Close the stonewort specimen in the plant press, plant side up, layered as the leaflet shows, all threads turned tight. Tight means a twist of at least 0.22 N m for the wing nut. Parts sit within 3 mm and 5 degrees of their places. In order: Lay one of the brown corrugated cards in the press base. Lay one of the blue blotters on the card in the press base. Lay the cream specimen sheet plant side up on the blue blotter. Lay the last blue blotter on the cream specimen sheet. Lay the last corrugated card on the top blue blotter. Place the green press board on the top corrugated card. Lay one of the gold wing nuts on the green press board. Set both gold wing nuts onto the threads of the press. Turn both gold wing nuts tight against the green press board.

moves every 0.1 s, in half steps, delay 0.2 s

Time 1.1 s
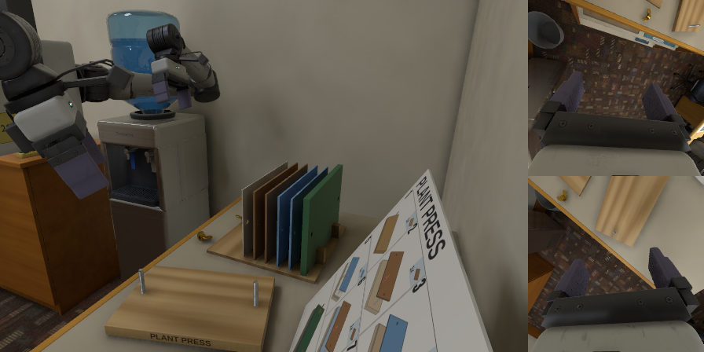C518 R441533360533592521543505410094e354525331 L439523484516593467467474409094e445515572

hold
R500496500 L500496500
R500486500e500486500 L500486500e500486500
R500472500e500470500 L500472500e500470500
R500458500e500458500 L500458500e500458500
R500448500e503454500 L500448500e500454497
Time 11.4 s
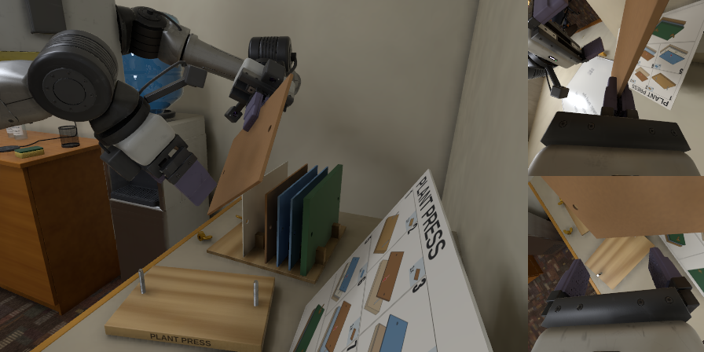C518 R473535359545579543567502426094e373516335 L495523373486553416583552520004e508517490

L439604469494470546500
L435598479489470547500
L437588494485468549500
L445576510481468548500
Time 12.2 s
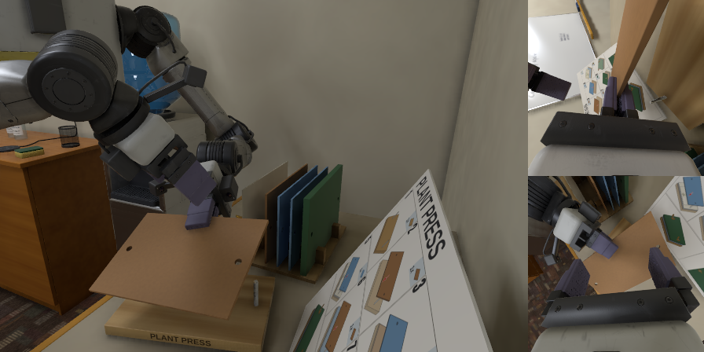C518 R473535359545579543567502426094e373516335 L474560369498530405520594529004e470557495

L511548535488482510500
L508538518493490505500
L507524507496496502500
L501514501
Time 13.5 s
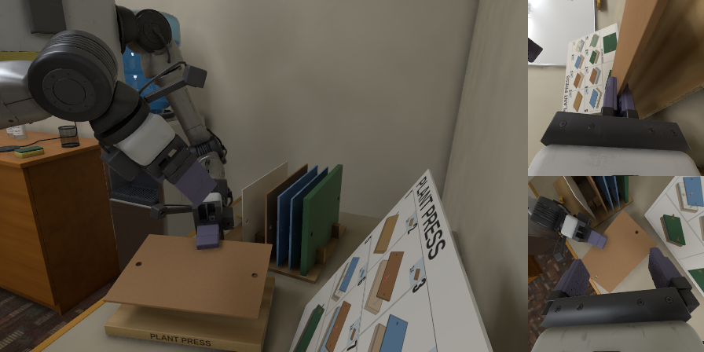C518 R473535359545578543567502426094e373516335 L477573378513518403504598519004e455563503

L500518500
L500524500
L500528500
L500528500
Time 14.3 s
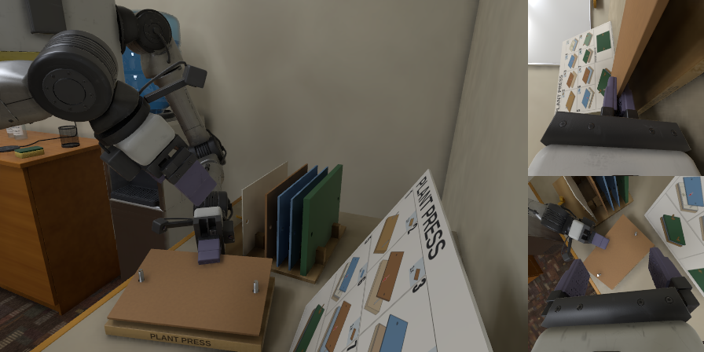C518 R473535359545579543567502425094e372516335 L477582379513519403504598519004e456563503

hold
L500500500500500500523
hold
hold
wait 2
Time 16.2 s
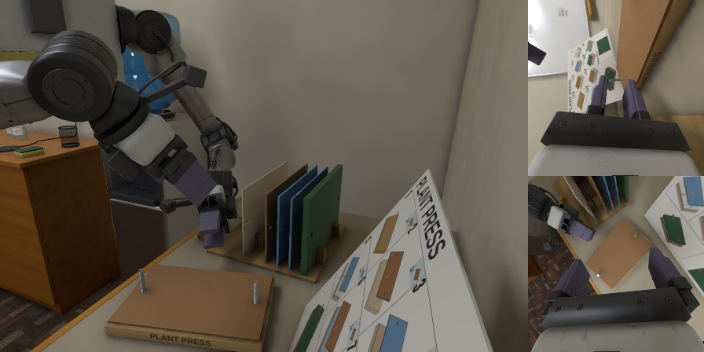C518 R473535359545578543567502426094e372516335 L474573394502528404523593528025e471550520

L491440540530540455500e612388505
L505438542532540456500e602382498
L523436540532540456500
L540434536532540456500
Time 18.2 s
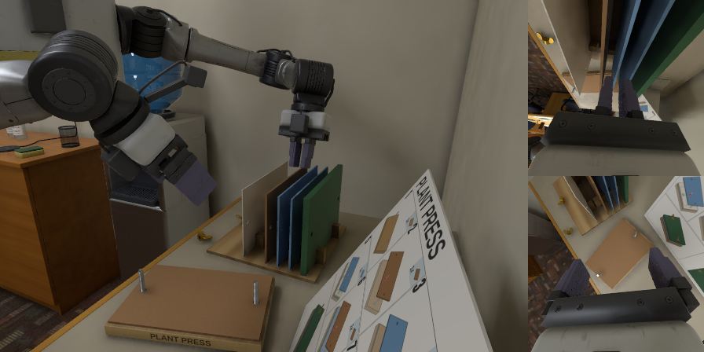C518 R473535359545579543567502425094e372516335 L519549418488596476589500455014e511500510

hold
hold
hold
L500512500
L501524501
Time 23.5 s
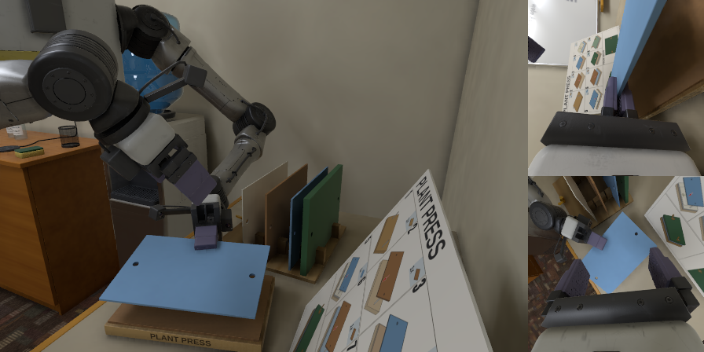C518 R473535359545579543567502426094e372516335 L476573378512516402502599516003e493538496

L512502487501502499500
L511504488
L505506494
L500512500
L499518501
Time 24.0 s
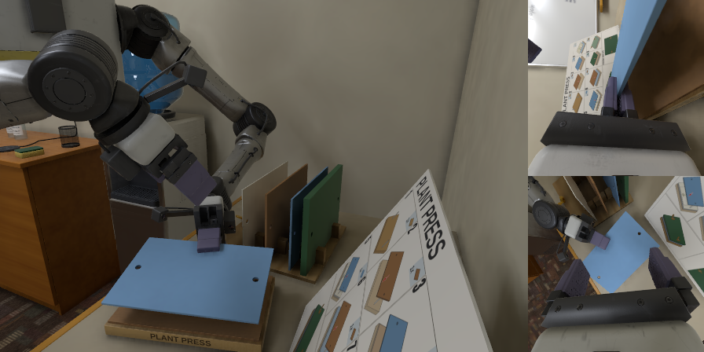C518 R473535359545579543567502425094e372516335 L478574376512517402503598517003e493538495

L500524500
L500528500
L500536503
L500542503
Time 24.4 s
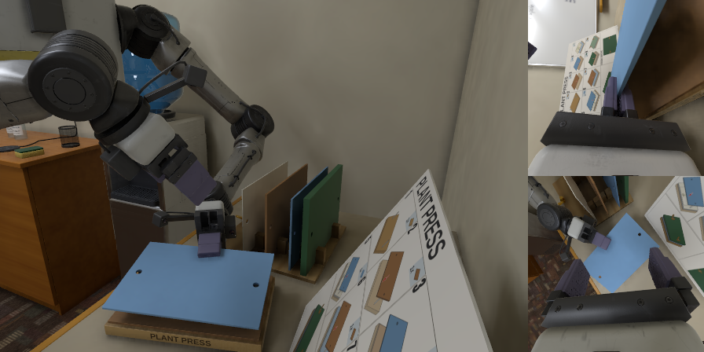C518 R473535359545578543567502426094e373516335 L478576376511514402503599515004e490541495

L500540503
hold
hold
hold
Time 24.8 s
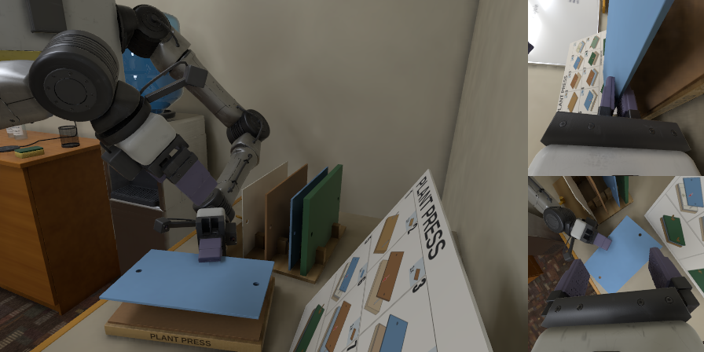C518 R473535359545578543567502426094e372516335 L478579376511512401502599512010e488543495

L499510501
L499496501
L500486503
L499488507
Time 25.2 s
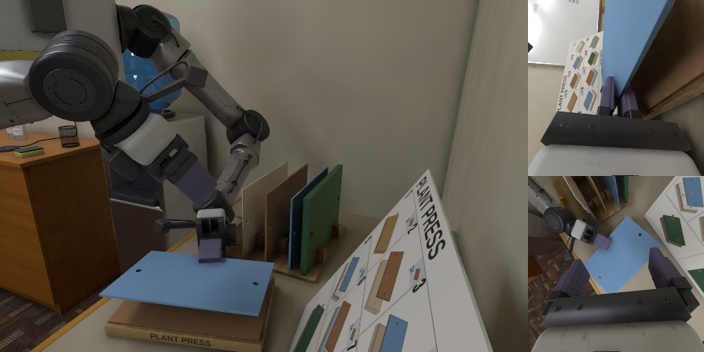C518 R473535359545578543567502425094e372516335 L478578376511513401502599513007e489542495

L498488511
L499486513
L500486508504498498500
L499490507
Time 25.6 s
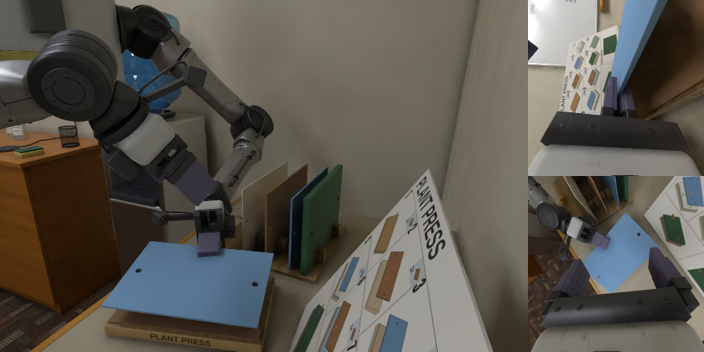C518 R473535359545578543567502426094e372516335 L477575377512516402503599516003e492539496

hold
hold
L500500500
hold
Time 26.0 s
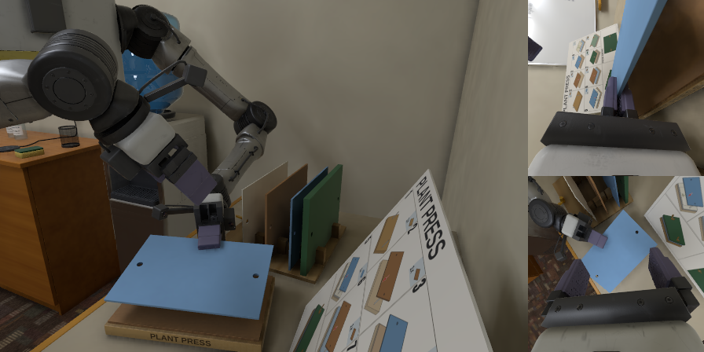C518 R473535359545578543567502426094e373516335 L477574379513518402503598518003e494537497

L500500500497500500500
L500502500
L499506501497500500500
L500512500
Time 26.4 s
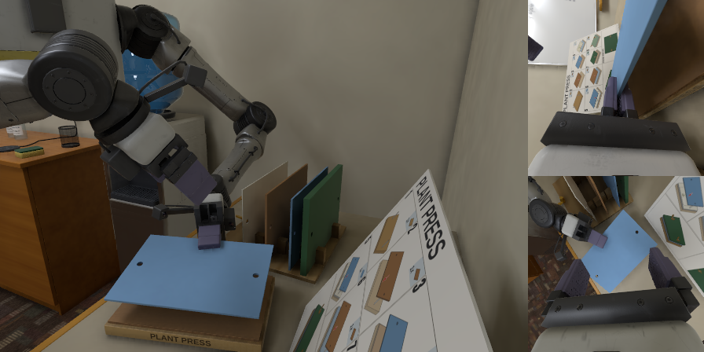C518 R473535359545579543567502426094e373516335 L477574379512517402503598517003e493538497

L500520500
L500524500
L500526500
L500528500
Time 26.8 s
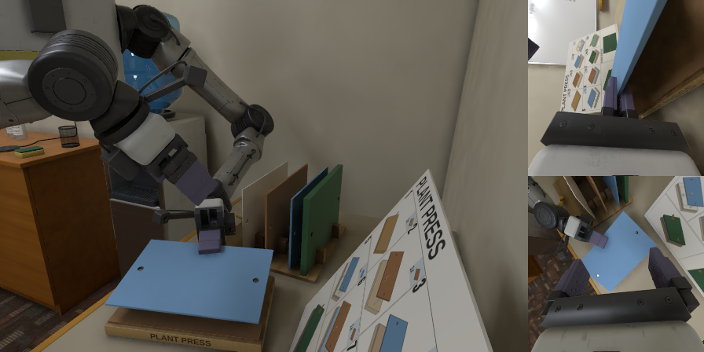C518 R473535359545578543567502426094e373516335 L477577379513515402504599516003e491540497

L499526499
L499518499
hold
hold
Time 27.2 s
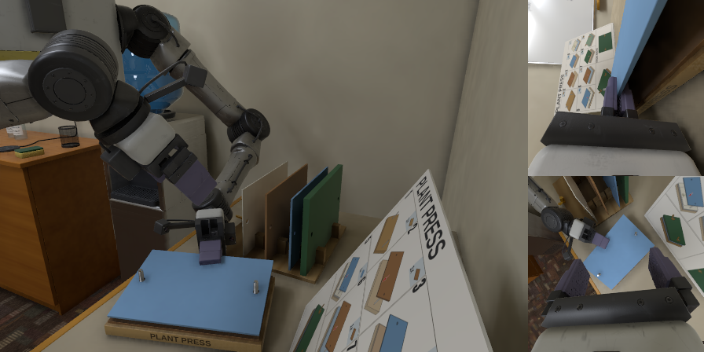C518 R473535359545579543567502426094e373516335 L477582379513516402503599516003e488543497

hold
L501498499500500500517
hold
hold
hold
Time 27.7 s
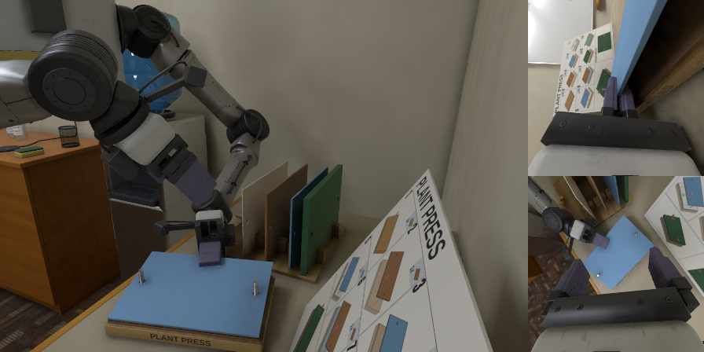C518 R473535359545579543567502425094e372516335 L477582379513516402503599517003e488543497

hold
hold
hold
hold
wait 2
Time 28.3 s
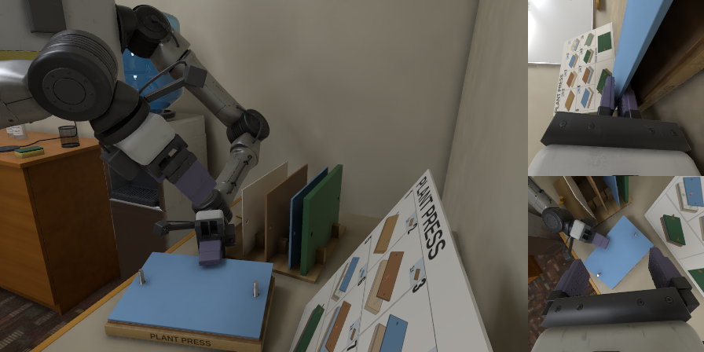C518 R473535359545579543567502425094e372516335 L477582379513516402503599516018e488543497

L500500508
L504498522
L506492541500500503500
L505484554499502507500e516474547
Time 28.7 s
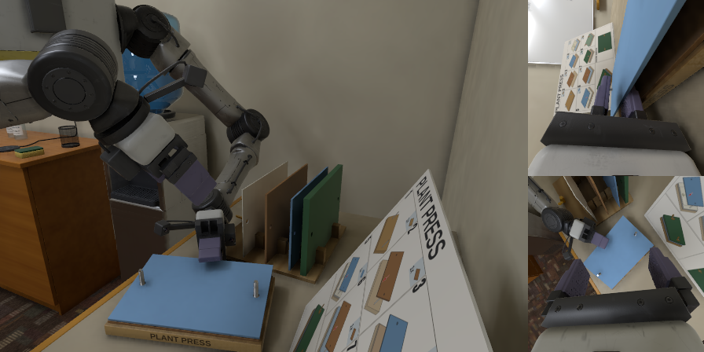C518 R473535359545579543567502425094e372516335 L478582380513516402503599516020e489542499

L500472559499504516500
L494456557500508527500
L487446553500510541493
L481440548501512552500
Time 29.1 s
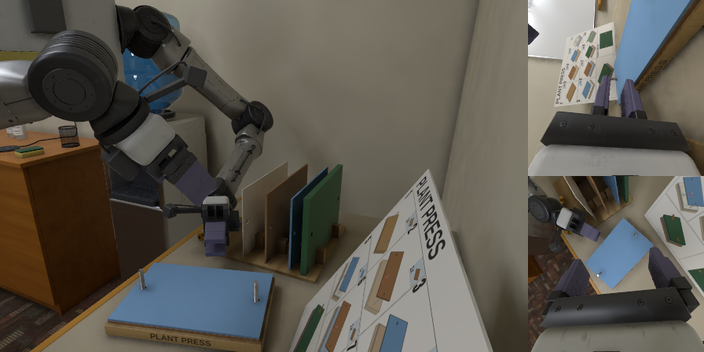C518 R473535359545578543567502426094e373516335 L478576392508517402493598516020e492535510

L479440546503512562500
L484442545506510565500
L492444553509506565500
L504442561511502562500
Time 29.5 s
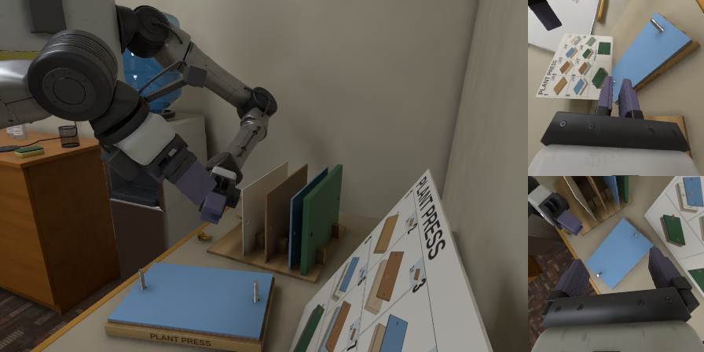C518 R473535359545578543567502426094e373516335 L474564402493519402455587520013e495526521

L514448559512498552500
L522460547509496535500
L526468537508496524500
L527472536507496520500e468492550
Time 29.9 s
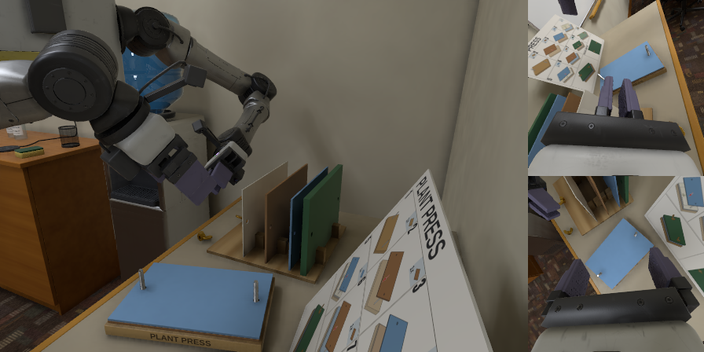C518 R473535359545578543567502426094e373516335 L477553414486523404427563526013e494516534

L537466542509494517500e457498556
L558466555513494512500e462480560
L578460566516494509500e477450555
L594460572520500505500e491430546
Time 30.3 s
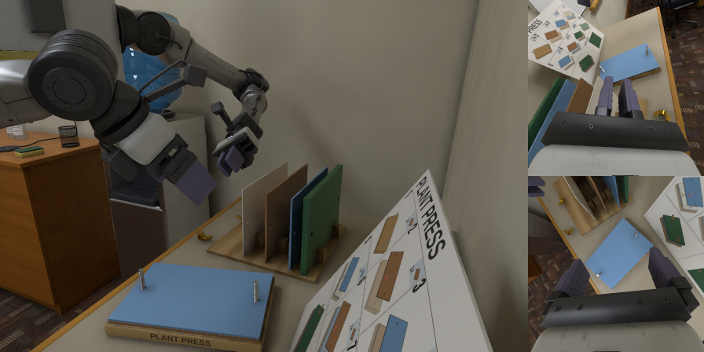C518 R473535359545579543567502426094e373516335 L484547423486529405419551527013e487513545

L598468576529504504500e499422537
L596480579539506508500e505426524
L587492582546504515500e506440514
L572504582552500523500e506464505
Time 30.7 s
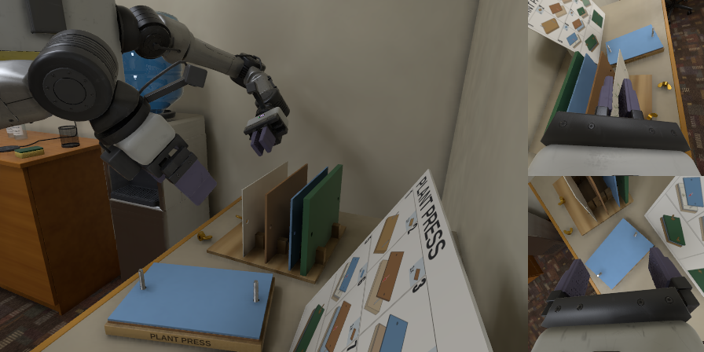C518 R473535359545578543567502425094e373516335 L503540438482546413417541539013e486498553

L557516579555496526500e508480497
L540528563549492523500e512484492
L525534544539492517500e515490487
L511534521525494512500
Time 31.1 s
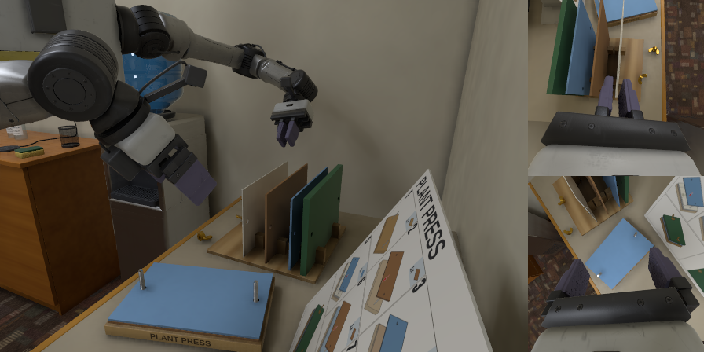C518 R473535359545578543567502425094e372516335 L515543454473571434412511547013e488492553

L502530504513496506500
L498522496
L498514496
L498506496
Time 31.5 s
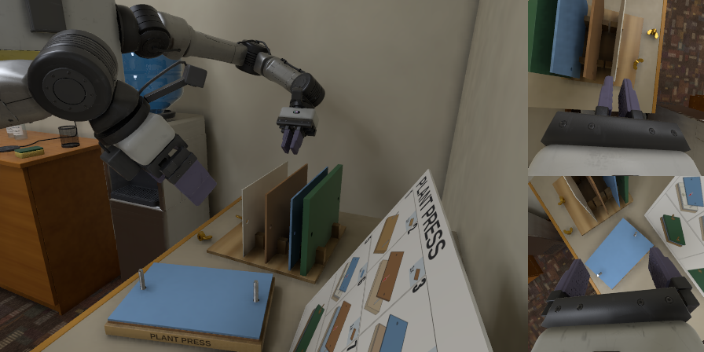C518 R473535359545579543567502425094e372516335 L517549456471576442411500545013e491490551

hold
hold
hold
L498510493
L497520486501500501500
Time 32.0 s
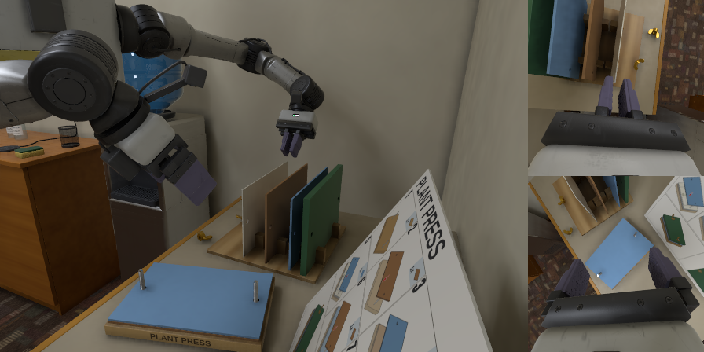C518 R473535359545579543567502426094e372516335 L516550456471577442411500545013e491489550

L495530479
L493534478e547432448
L493534480e544440446
L494528486500498500487e532462456
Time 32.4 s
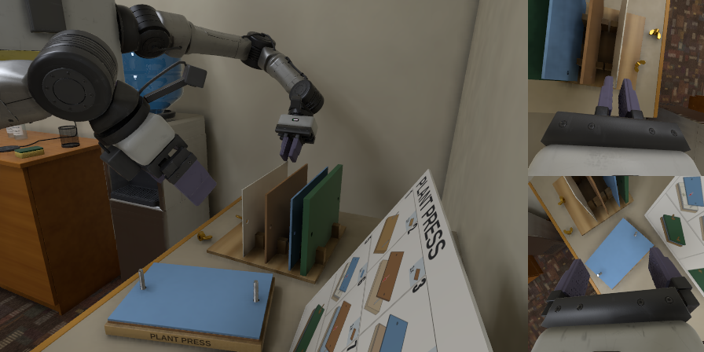C518 R473535359545579543567502425094e372516335 L515554453471577443411499545013e499479543

L495516490e516484477
L497506497e505494491
Le500502500
hold
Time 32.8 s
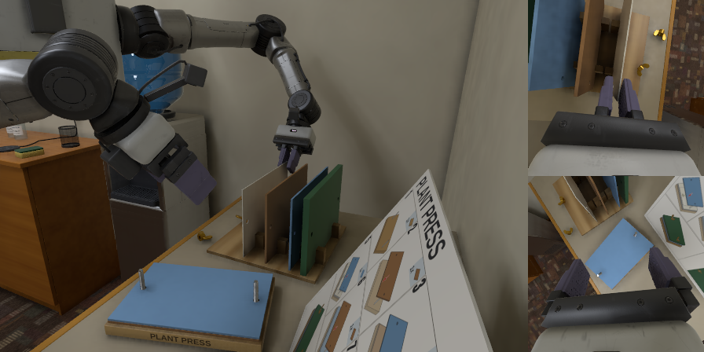C518 R473535359545579543567502426094e373516335 L514559450472577443410500544013e503474537

hold
L500496500
L500478500
L500458500
